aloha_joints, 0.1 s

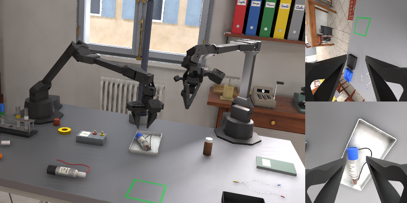R joints 70 40 60 1 82 46, 234 30 70, -2 -1 -100, -42 91 0, 39. L joints 49 2 93 -32 59 150, 431 183 242, 64 -4 -77, -77 -2 -64, 37. Camera 1418 67 527, -96 -1 -28, -3 100 9
[0.858, 0.033, 1.629, -0.560, 1.026, 2.617, 0.56, 1.230, 0.690, 1.041, 0.016, 1.430, 0.797, 0.59]

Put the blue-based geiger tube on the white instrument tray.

[0.858, 0.033, 1.629, -0.560, 1.026, 2.617, 0.56, 1.230, 0.676, 0.997, 0.016, 1.486, 0.799, 0.59]
